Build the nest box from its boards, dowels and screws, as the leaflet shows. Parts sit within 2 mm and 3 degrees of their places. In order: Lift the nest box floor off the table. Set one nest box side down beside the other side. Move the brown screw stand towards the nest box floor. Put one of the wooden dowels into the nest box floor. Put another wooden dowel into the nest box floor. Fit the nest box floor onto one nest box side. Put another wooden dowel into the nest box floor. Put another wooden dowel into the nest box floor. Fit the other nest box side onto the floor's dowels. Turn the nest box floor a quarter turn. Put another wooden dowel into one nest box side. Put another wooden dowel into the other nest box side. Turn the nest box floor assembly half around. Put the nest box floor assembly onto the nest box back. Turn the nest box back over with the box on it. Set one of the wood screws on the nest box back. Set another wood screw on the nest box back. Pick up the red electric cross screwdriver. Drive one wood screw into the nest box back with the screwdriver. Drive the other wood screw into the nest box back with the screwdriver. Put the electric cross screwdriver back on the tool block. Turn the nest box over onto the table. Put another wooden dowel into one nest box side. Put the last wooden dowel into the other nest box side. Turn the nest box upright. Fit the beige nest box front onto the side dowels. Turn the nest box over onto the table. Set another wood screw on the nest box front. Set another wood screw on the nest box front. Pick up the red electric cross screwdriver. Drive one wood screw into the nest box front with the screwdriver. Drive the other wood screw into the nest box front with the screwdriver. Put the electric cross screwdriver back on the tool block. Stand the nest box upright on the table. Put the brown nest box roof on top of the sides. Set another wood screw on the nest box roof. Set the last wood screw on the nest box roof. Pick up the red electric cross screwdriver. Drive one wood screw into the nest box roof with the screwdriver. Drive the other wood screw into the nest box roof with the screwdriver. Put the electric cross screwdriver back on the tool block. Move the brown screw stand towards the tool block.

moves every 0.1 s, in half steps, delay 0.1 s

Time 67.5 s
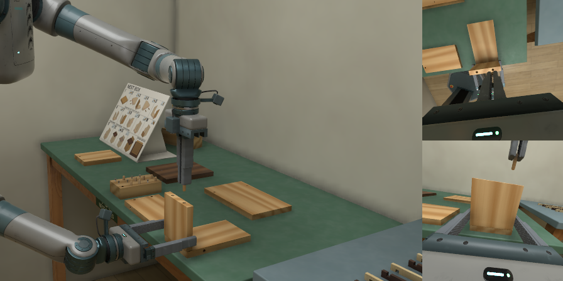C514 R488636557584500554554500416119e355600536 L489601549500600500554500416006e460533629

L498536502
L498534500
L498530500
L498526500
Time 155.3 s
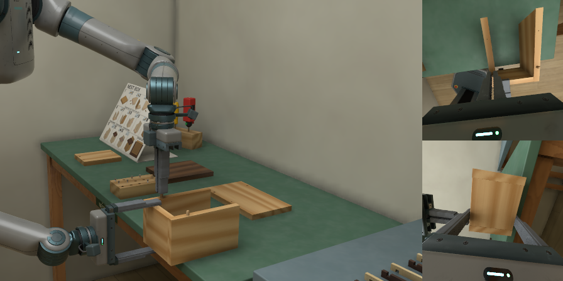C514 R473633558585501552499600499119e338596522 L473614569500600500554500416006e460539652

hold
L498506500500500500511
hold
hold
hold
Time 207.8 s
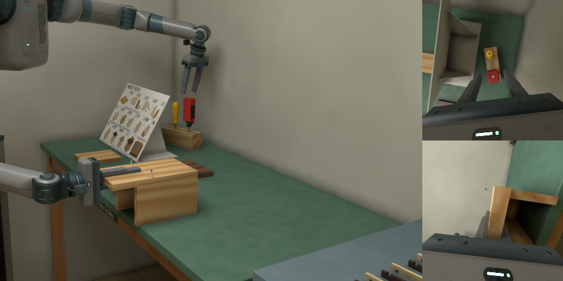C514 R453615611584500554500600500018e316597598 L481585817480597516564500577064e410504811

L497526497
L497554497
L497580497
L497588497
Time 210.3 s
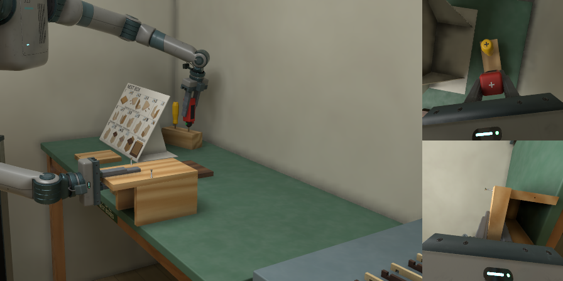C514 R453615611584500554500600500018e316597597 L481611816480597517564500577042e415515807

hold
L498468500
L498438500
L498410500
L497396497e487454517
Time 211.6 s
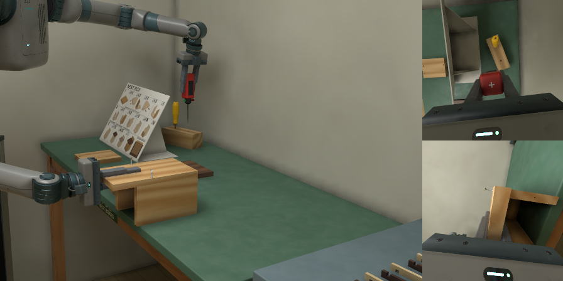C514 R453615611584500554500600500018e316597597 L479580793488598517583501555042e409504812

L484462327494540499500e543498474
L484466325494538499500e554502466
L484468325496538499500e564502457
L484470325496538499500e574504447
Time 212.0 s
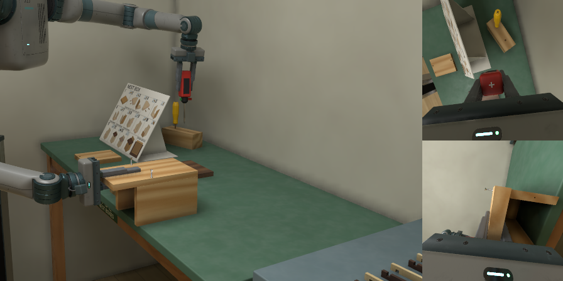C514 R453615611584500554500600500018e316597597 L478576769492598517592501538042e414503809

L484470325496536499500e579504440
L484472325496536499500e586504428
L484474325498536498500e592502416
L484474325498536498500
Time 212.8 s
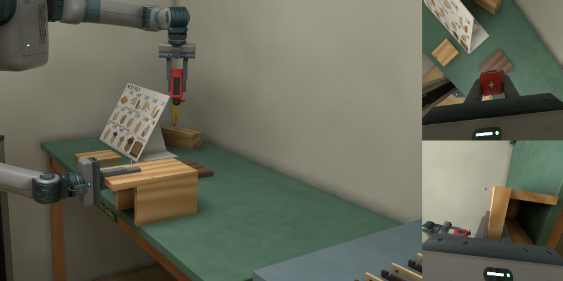C514 R453615611584500554500600500018e316597597 L473568710501599516600500495042e445505779

L484478325500536498500e579490358
L484480325500536498500e573464349
L484480327500536498500e564456344
L482482328502536498500e553466343
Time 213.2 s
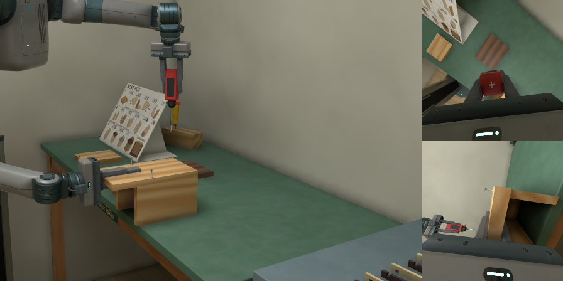C514 R453615611584500554500600500018e316597598 L472566685505599516598499478042e455503761

L482484328502536498500e542482337
L482484328501536496500e531484335
L484488327501536496500
L484488327501538496500
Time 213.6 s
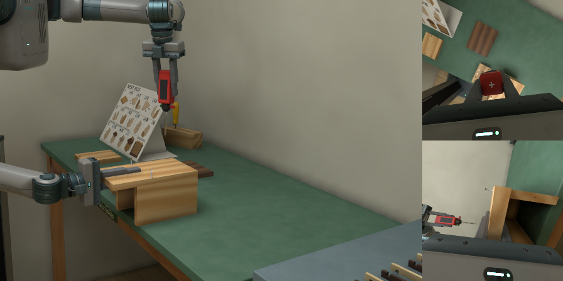C514 R453615611584500554500600500018e316597598 L469564654510598516590498456042e464498728

L484490327502538498500
L482492328503540497500
L482496328503542497500e475490333
Re506500507 L485500329505544495500e465488334
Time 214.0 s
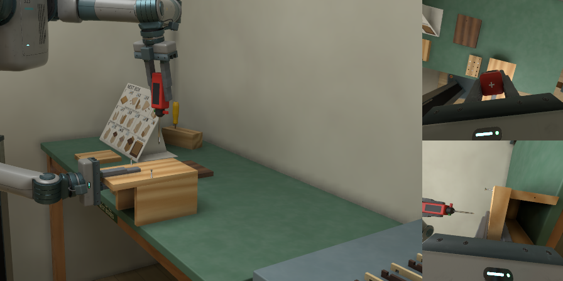C514 R453615611584500554500600500018e316597598 L467563626514598516578499438042e463497700

L486506337505546495500e457490342
Re503508505 L486518356505546495500e452502359
L491528393505540495500e459514400
Re506496507 L495536433503532495500e472518437
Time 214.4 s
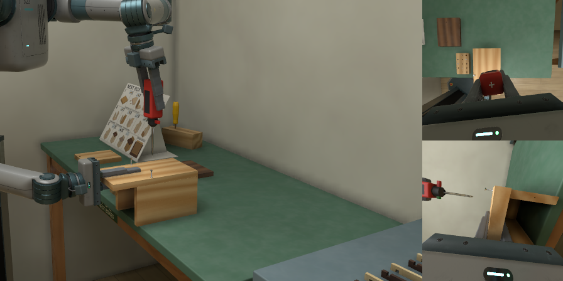C514 R453615611584499554500600500018e316597598 L465565601520597515561500420042e455496676

R498496500502502498500 L498530472e486518472
Re499506504 L500518492e495510489
L500502500500504500500
hold
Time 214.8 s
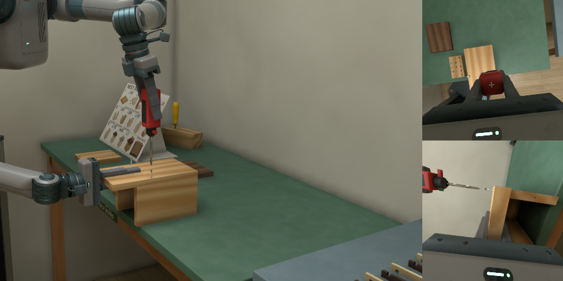C514 R453615610584500554500600500018e316596598 L465570597522596514554500416042e454498673

hold
hold
L498504502
L500512502498500500500
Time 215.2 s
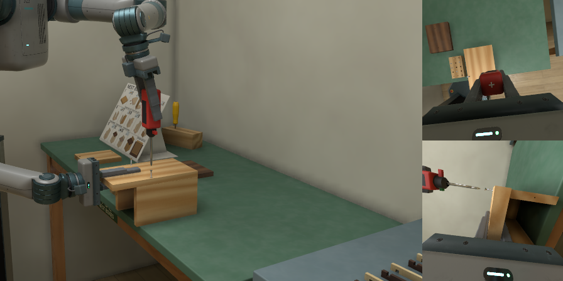C514 R453615610584500554500600500018e316597598 L465570597522596514553500415042e454498672

L500518502
L500516500
L498514500
L496514501
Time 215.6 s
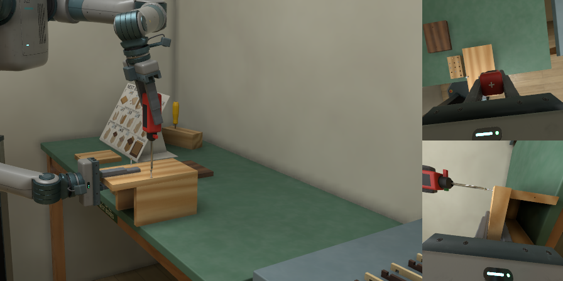C514 R453615610584500554500600500018e316597598 L466573597522597514553500415042e453500672

L497516503
L498522502
L498520502
hold
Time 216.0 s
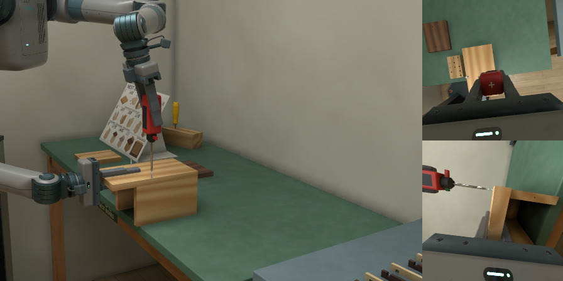C514 R453615610584500554500600500018e316597598 L465574597522597514554500416042e453501672

hold
hold
hold
hold
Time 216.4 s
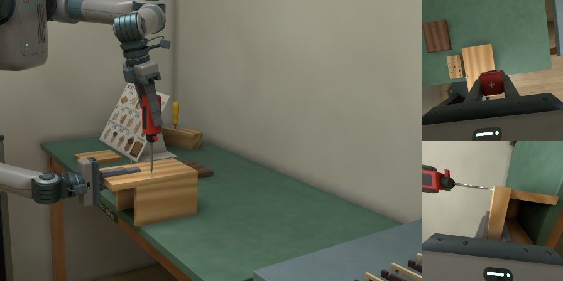C514 R453615610584500554500600500018e316597598 L465574597522597514554500416042e453501672

hold
L499504504
L499488504498500500500
L498474502
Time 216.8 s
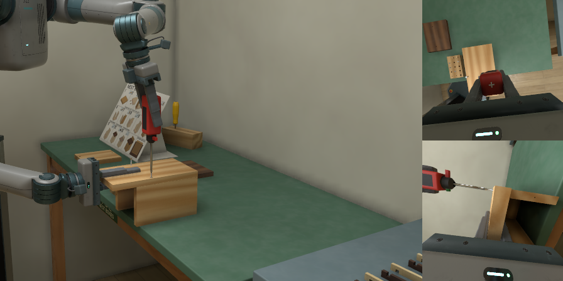C514 R453615610584500554500600500018e316597598 L465574597522597514554500416042e453501672

L498462502
L498466502
L497478503
hold
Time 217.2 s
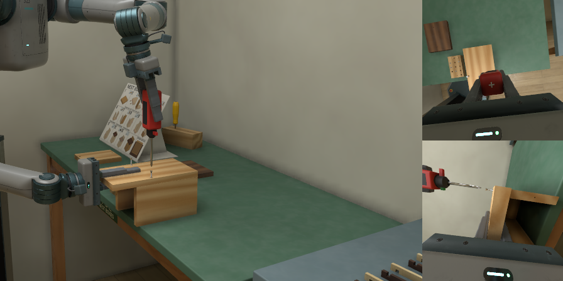C514 R453615610584500554500600500018e316597598 L465570597521597513554500416042e454499673

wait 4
L497496505
hold
hold
hold
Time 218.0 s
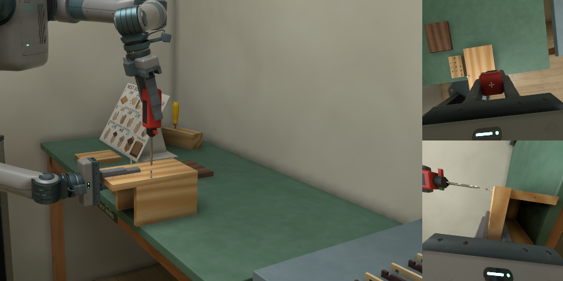C514 R453615610584500554500600500018e316597598 L465570597521597514554500416042e454499673

L496506501
L496514501
L496518499
L496518501
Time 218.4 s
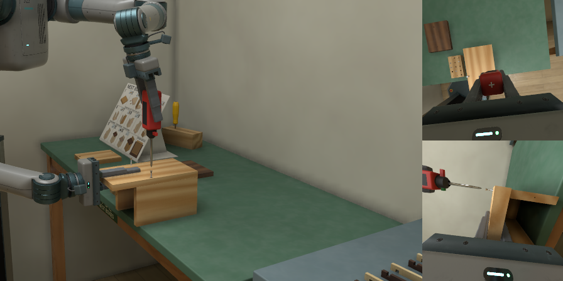C514 R453615610584500554500600500018e316597598 L465571597521597514554500416042e454500673

L496516501
L497516503e499506494
Re505500505 L497514503
L498520500
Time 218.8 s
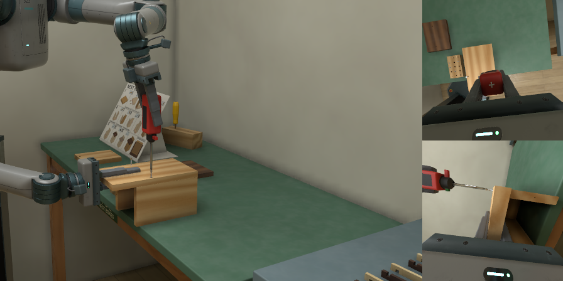C514 R453615610584500554500600500018e316598598 L465574597521597514554500416042e453501672

L498518500
hold
L498516502
hold
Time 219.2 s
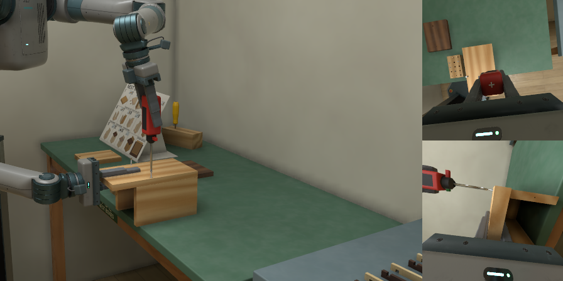C514 R453615610584500554500600500018e316597598 L465574597522597515554501416042e453501672

hold
L498520502
L498524502
L498524502
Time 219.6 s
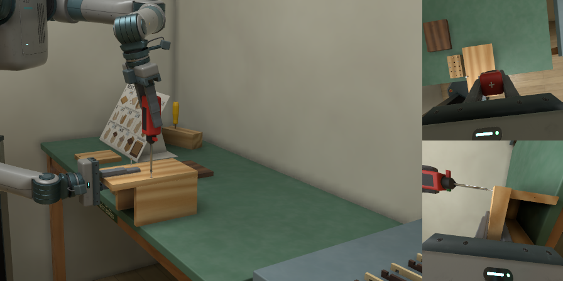C514 R453615610584500554500600500018e316597598 L465575597522597515554501416042e453501672

L498526502
hold
L500526502498502500500
hold
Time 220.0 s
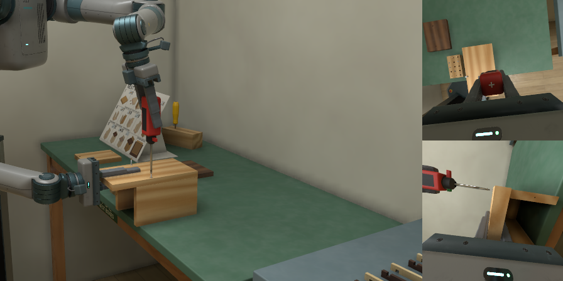C514 R453615610584500554500600500018e316597598 L465575597522596515554500416042e453501671

L500526502
hold
L498526502
L498526502
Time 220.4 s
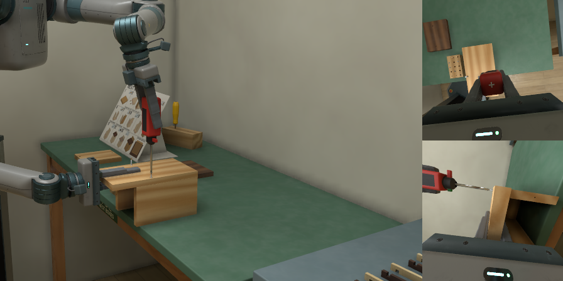C514 R453615610585500553500600500018e316597598 L465575597522597515554501416042e453501671

L498526502
hold
L500526502
L500526502
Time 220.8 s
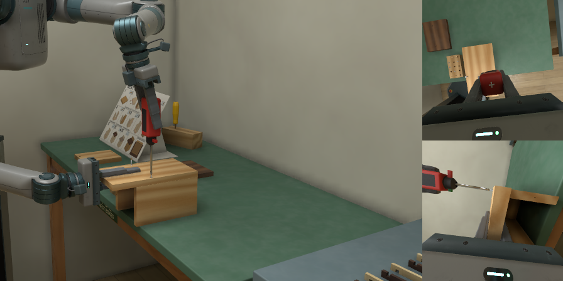C514 R453615610585500553500600500018e316597598 L465576597522596515554501416042e453502671

L500528502
hold
hold
L499528504
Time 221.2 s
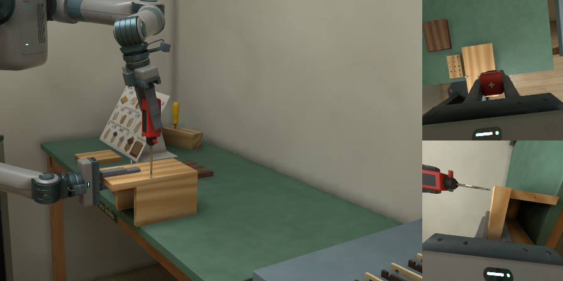C514 R453615610585500553500600500018e316597598 L465576597521597515554501416042e453502671

hold
L499528504
hold
L500528502
